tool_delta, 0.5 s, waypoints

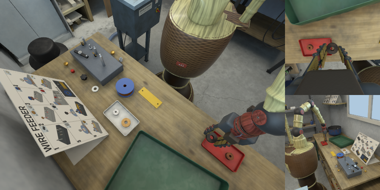R 304 572 90, -2 100 0, -73 -1 68, 43. Camera 1438, 2 90 44, 100 -2 0

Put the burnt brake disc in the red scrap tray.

R483442541502499500495
